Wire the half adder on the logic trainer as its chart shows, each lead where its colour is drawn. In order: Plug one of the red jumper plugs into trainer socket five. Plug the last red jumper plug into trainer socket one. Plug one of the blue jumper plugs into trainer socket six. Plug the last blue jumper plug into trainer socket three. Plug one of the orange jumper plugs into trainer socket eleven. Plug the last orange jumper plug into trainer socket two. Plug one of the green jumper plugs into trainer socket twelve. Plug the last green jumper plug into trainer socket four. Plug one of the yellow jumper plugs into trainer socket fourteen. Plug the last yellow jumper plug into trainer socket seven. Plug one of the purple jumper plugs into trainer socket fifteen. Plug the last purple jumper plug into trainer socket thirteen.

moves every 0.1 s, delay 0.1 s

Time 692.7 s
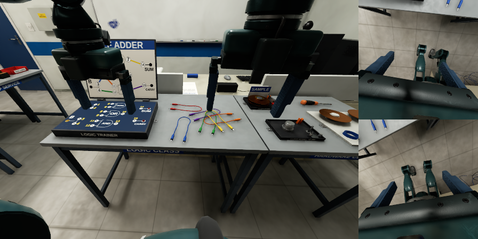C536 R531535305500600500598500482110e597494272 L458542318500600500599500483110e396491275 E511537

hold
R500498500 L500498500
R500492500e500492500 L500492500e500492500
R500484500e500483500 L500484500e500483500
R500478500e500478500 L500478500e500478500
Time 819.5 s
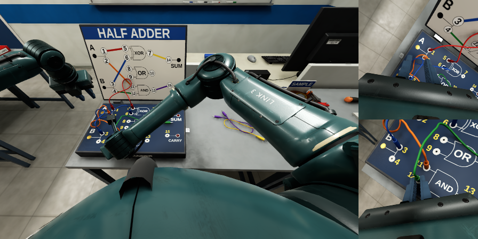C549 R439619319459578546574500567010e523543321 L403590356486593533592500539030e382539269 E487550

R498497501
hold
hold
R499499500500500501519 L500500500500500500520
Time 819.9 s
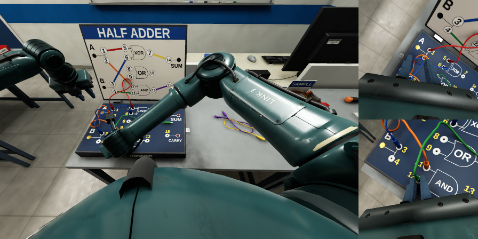C549 R439619319460579545575500567010e523542321 L403590356486593533592500539030e382539269 E487550

R500501500 L500501500
hold
R501500500
R502494498
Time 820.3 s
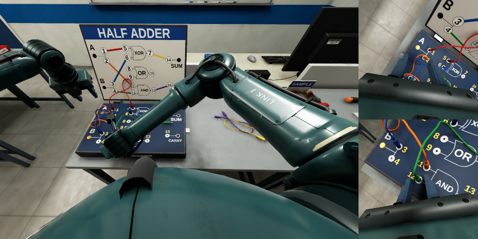C549 R439620319459579545575500567029e523543321 L403590356486593533592500539050e382540269 E487550

R504488496
R506482494 L500499499500499500500
R507479494499501499500 L501498499499498500500
R507474495498503498500 L502496499498495499500
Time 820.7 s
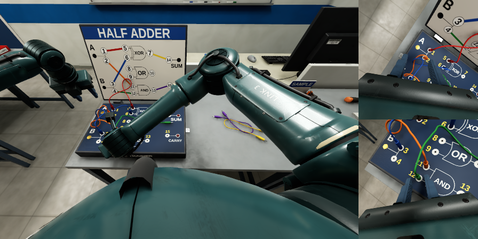C549 R441614317459579545575500567029e525538322 L403590356486593532592500540050e382539269 E487550

R509470496497506497500 L504494498497491498500
R515462498496509496500 L507489497494485497500
R523456500494512496500e506484500 L510485496492480495500e513489516
R532459503493513495500e522475504 L512484496491478494500e513488517
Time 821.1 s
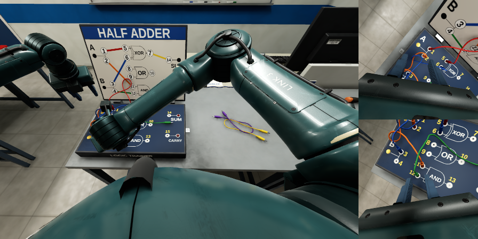C549 R448596316470584545583500556029e529529323 L406586354485597521581500559050e386537274 E487550

R540465504492513496500 L510485496492477493500
R545470504492513496500 L510486496493478493500
R548476505492513496500 L509485497494479493500
R550480506493512497500 L509486497495480492500
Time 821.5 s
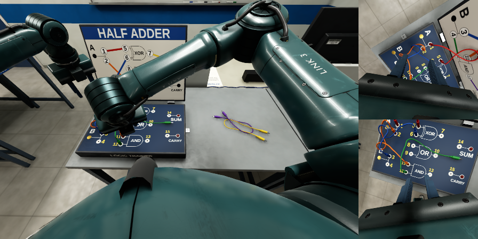C549 R464583318481590540591501541029e544519326 L410579353490599508560500580050e391534279 E487550

R551483505493511497500 L508488497495482492500
R552485505493511497500 L508488497496482493500
R552487506493511498500 L508488498497483493500
R552488506493510498500 L507488497498483493500
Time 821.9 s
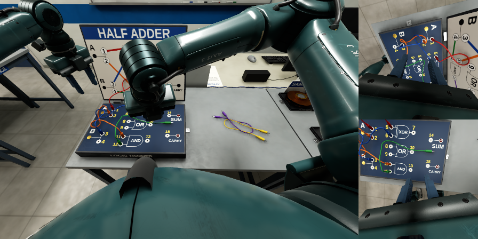C549 R486576320491594533597501525029e565516325 L413574352500600500534500594050e393532281 E487550

R553489506493510498500 L507488497498483492500
R552489506494511499500e551498483 L506488497498483492500
R552487506494511499500 L506488498499483492500e496494496
R552486506493511499500 L507487498500483492500e494495494
